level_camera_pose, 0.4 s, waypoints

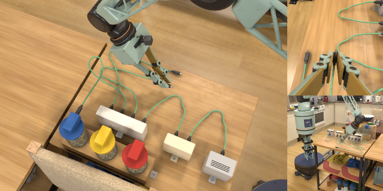R 47 981 536, 54 79 -27, -46 1 -89, 11. Base. Camera 1795, -3 90 44, 100 3 0
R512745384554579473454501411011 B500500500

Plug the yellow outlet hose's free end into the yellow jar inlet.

R506724377538579451420500439000
